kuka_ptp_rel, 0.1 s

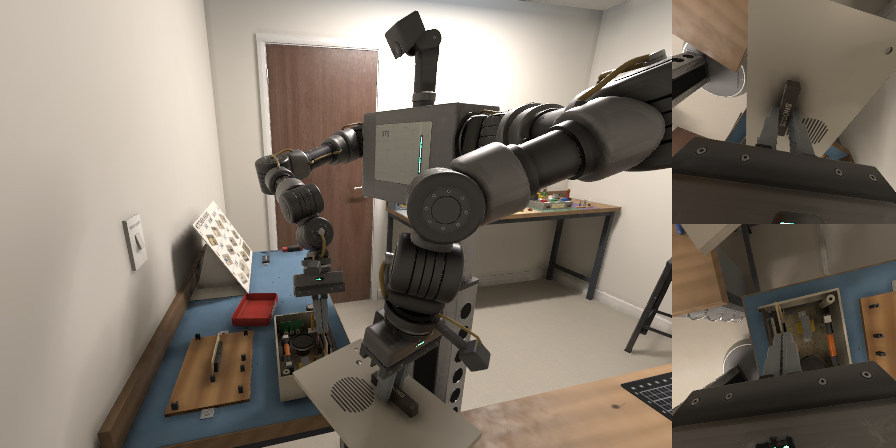R joints 76 -4 -99 84 -57 -19 -79, 475 132 120, 13 37 -92, 95 -33 0, 1. L joints 100 54 -122 100 -57 10 49, 501 377 172, 1 -20 -98, 100 6 0, 15. Torso joints 886. Base. Camera 762 638 518, -52 -81 -27, -84 54 0

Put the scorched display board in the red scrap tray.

R: PTP_REL {A1 0.81, A2 1.21, A3 0.27, A4 2.74, A5 -0.65, A6 -1.28, A7 1.17}
R: GRIP(0.0)
L: PTP_REL {A1 0.01, A2 -0.05, A3 0.01, A4 0.02, A5 -0.02, A6 -0.02, A7 0.07}
L: GRIP(0.0)
